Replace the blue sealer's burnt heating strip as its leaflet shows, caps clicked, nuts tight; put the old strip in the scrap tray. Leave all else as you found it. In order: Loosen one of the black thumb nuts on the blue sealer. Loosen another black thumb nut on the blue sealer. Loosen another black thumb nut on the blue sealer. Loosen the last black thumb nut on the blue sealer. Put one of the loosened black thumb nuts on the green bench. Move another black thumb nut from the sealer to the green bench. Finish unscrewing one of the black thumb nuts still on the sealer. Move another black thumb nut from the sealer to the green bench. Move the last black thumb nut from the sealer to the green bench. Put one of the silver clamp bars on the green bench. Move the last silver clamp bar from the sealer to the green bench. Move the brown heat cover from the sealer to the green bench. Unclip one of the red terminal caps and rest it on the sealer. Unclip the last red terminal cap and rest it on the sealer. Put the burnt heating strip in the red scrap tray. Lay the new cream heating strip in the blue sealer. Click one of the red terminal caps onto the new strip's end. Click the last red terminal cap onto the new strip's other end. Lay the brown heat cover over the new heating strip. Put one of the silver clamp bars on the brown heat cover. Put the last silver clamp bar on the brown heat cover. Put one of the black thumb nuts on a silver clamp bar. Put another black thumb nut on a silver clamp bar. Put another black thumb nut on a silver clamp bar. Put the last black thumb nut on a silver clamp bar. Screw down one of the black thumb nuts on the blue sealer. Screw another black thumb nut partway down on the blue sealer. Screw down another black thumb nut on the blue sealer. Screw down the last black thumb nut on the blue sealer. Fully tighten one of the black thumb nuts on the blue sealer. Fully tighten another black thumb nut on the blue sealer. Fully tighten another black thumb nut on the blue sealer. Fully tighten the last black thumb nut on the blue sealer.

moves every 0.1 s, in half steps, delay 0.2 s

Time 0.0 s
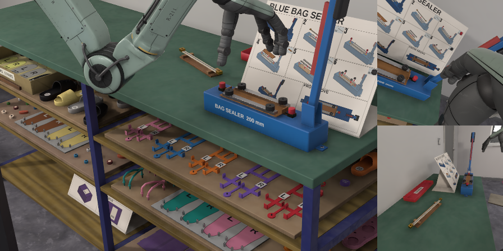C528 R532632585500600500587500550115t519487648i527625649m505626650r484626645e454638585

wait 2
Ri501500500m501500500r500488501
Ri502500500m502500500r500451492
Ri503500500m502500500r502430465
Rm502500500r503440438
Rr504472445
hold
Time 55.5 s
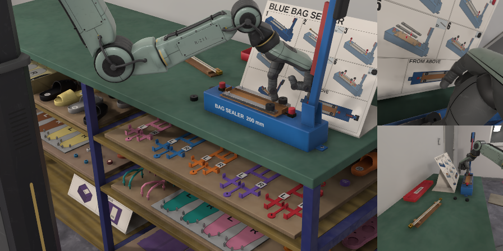C528 R564680627500600500600500504049t522509648i520602650m508552589r487548580e451646620

hold
R503498500t500502500
R518498491
R534500487
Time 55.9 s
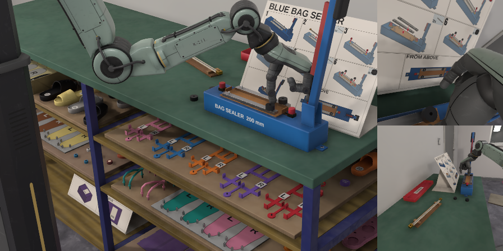C528 R563680626500600500600500504050t520508648i520602650m508552589r487548580e451646620

R537500489
R532500495
R528500507t502507501
R525498517t503507501
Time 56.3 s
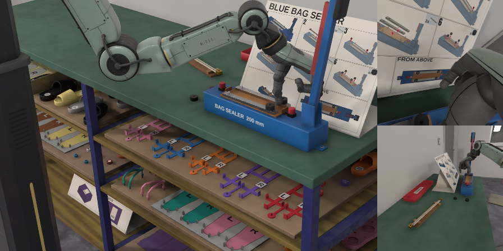C528 R569680623499600500600501504054t518504648i520602650m508552589r487548580e456644619

R517498527t505506501
R506500531
R495500535t506501500
R485500531t504499500
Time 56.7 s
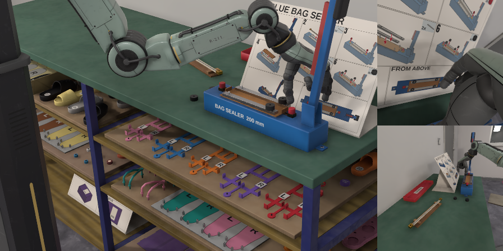C528 R574680625499600500600501504047t516511649i520602650m508552589r487548580e461642620

R468500520t501498500
R453500503t498497500
R450500470
R453500444
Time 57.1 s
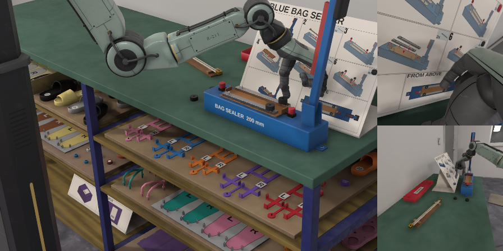C528 R572680632500600500600500504045t522513649i520602650m508552589r487548580e458644622

R464500450t498499499
R473500470t499499500
R480502481
R484502482
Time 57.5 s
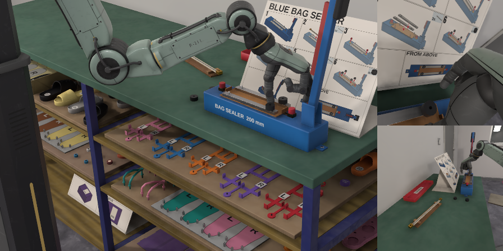C528 R561680624500600500600500504048t520510649i520602650m508552589r487548580e448647619

R489500476t495498500
R494500472t493498499
R493500477
R490500487t494503499
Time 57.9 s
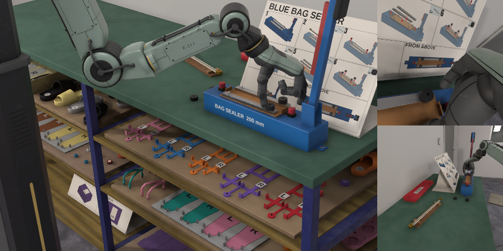C528 R557680620500600500600500503050t524508649i520602650m508552589r487548580e445648618

Rt498503500
Rt502501500
hold
hold
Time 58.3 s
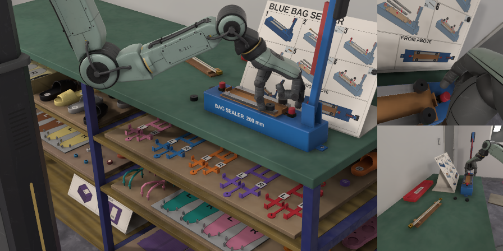C528 R555680617500600500600500504049t517509648i520602650m508552589r487548580e443649617

hold
hold
R500490500
R500484500t501502500i500497497
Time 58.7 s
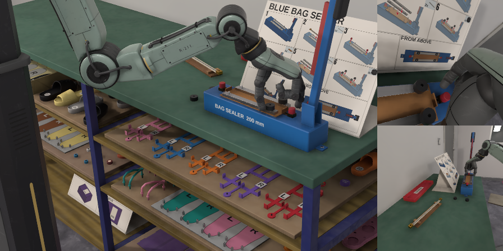C528 R555680617500600500600500504049t519509648i520602650m508552589r487548580e444649618

R500486503498508499500t501505494i500494491
R501492506498518499500t501510486i501491486
R502494510501520498500t502511481i502491484
R503496513501520498500t502509486i502491490
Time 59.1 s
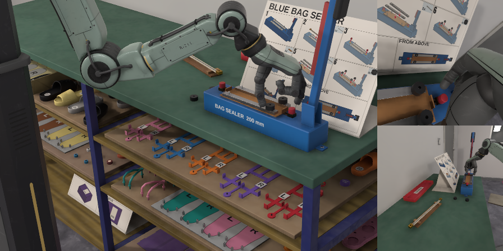C528 R555677617500600500600500501044t520512647i520598646m508552589r487548580e444648618

R503500513498522499500t502508493i502491495
R503502513498522499500t500506498i500497499
R504502511498520499500t500502500i501496500
R503502513500520497500t500503500i500497500
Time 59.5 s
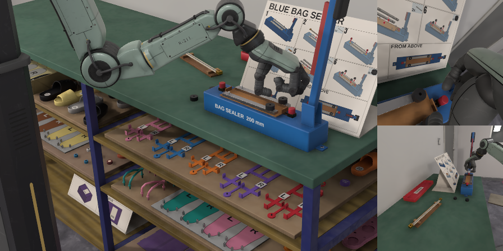C528 R556677619501600500599499485025t522525629i522586631m508552589r487548580e444649620

R503502513500520497500t500501500
R503504513498522499500t500502500i500499500
R504504514498522499500t500503499i500496499m500500499r500500499
R506506512500520500500t500501500i500499500m499500500r499500500
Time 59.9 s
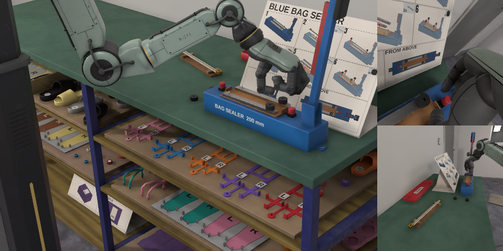C528 R557677621503600499596497471019t522529629i523582630m508552589r487548580e444649622

R504508511500520500500t500501500i500499500
R501512511498520499500i500502501m500500501
R501514508500520497500
R501518508500518497500i500501500
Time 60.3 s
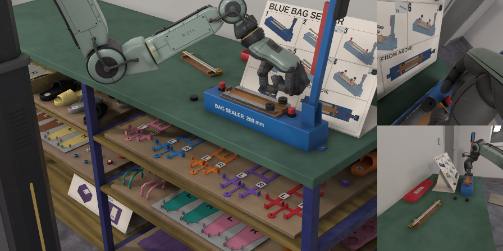C528 R558679624503600498589497454016t522531628i523580630m507552589r486548580e446648624

R501522506500510500500
R502522501
R501514498
R498508499
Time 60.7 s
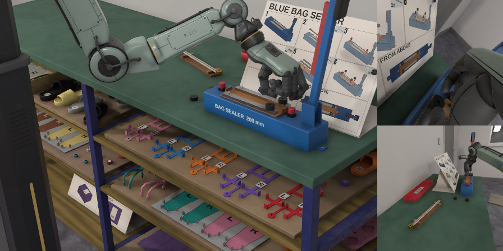C528 R558682626504600497582495443016t522531629i523581631m508552590r486548580e446648625

hold
hold
hold
R500502500t500503500i500497500
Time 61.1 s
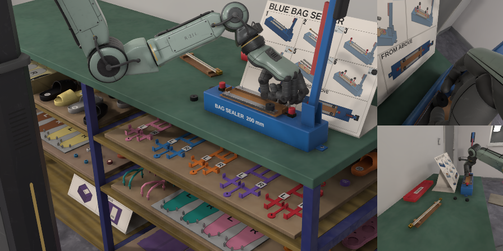C528 R558685626504600498582496443016t522531629i523581630m508552590r486548580e446648625

Rt500505500i500495500
R500502500
Ri501495500
Rt500497500i501495500
Ri500498500
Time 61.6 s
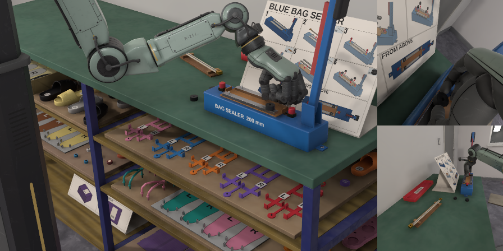C528 R558685626504600498582496443012t522534629i523578630m508552590r486548580e446648625

Rt501504498i501495497m500500498r501500498
R500500500500498500500t501511496i502490495m500499496r501500496
R502498501498484499500t501511496i502490495
R502494501498470499500i501491496m500500496r500500496
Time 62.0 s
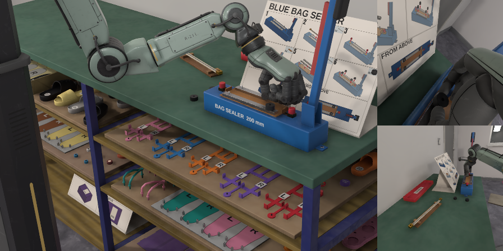C528 R558685626504600498582496443011t522533628i524574630m508552589r486548580e446648625

R502496501499456502500t501511496i502488495m500500496r500500497
R503496500499444502500t501513495i502487494m500500496r500500497
R500496500499440502500t501514494i503485493m500500496r500500497
R500496500497446500500t501515493i503485492m500500496r500501497
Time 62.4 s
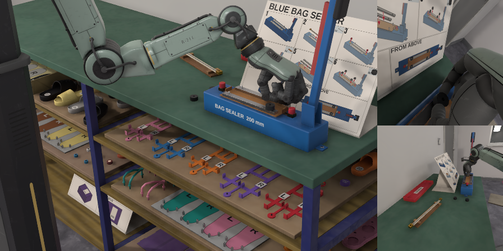C528 R558685626503600497592496462007t523536628i524574630m508552584r487548574e443649623

R502496501497456500500t501516493i503483491m500500496r500501497
R502494501499462502500r500501497
R502492501500464500500m500501498
R502492501500474500500m500501498r500501498
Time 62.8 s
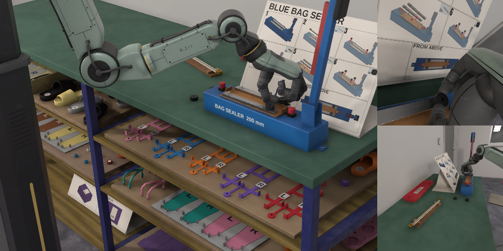C528 R559685626504600497600496499007t523536628i524573631m508552580r487549571e443649620

hold
Rm500502499r499502499
R500494500
Ri503485491
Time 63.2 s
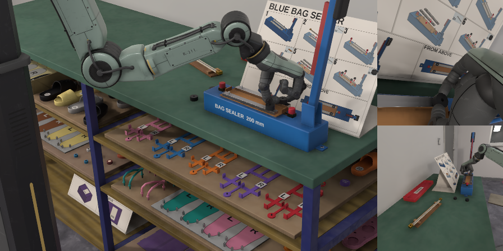C528 R559685626504600497598496521008t522536629i524573631m508553576r487550568e444648619

R500498500t501508497i502492496m500499500
R500502500t500499500i500499500r501499500
R499504502i500501500
R499506502
Rt500499499i500501499
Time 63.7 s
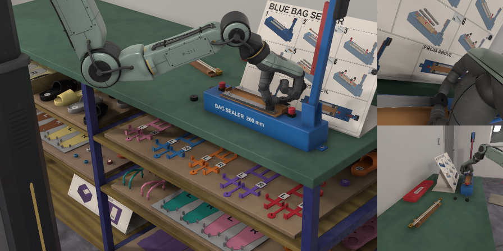C528 R559685626505600497598496521009t523535630i524574632m508553576r486551568e444648619

Rt500498500i500501500
R498502499502508501500t500494501i499506500m500500502r500499501
R498500499502524501500t500492500i499510499m500499507r500498506
R497500500500540500500t500495499i499508499r500498509
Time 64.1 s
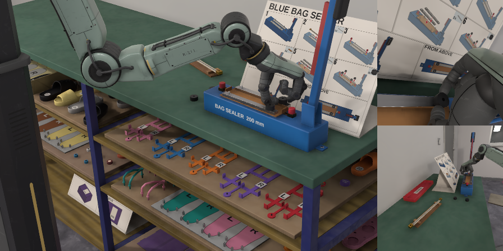C528 R559685626504600497598496520012t522533629i524575631m508553576r487551568e444648619

R497500500501554498500t500500499i500503499m500500507r500500508
R499500502503560497500t500503500m500500507r500500506
R500500500501560498500i500499500
R500500500501562498500m500500504
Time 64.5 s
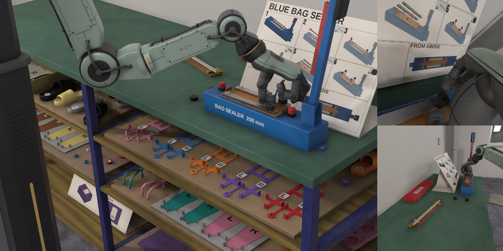C528 R558685626504600498600496492022t522527629i523584630m508552583r487549576e442649621

R500502500501562498500i500499500r500500501
R499500502501552498500t500504500i500496500
R499500502500540500500i501495500
R499500502499522502500t500504500i500495500
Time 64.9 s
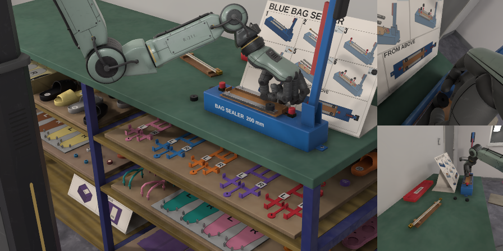C528 R558685626505600498582495443018t522530629i523583630m508552589r487549579e445648625

Ri500495500
R498500499500500500500t500502500i500495500
Rt500501500i500495500
Rt500498500i500499500
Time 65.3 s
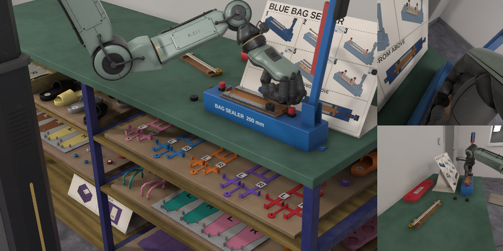C528 R558685626504600497573495432011t522534629i523576630m508552589r487549579e448647627

Rt501504498i501496498m500500499r500500499
Rt501510496i502490495m500500496r500500496
R499500502500498500500t502515493i503486492
R502498501500486500500t501514494m500500496r500500496
R503496500499470502500t501515494i503484492m500500496r500500497
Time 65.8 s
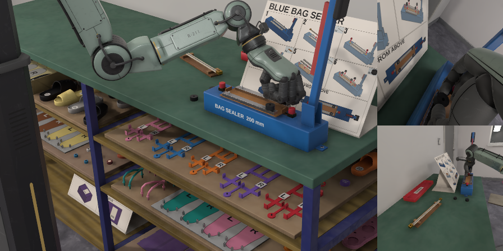C528 R558685626504600497573495432008t523536628i524574630m508552587r487549577e448647627

R502494501499456502500m500500496r500500497
R502496501499444502500m500500496r500500497
R500498500499438502500m500500496r500501497
R501500498499444502500
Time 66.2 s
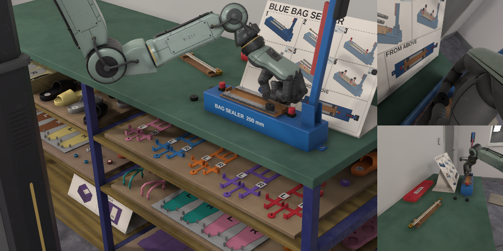C528 R558685626504600497586495449007t522537628i525574630m508552583r487549573e445648625

R503500500498456499500m500500497r500501497
R502500501498464499500
R500498500499464502500m500501498r499501498
R501498498499464502500
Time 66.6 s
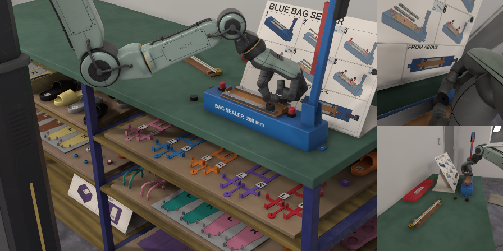C528 R559685626504600497600496492007t522537628i525574631m508552578r487550569e442649621

R503498500499466502500m500501499r499502499
R500498500500474500500
R500498500
hold
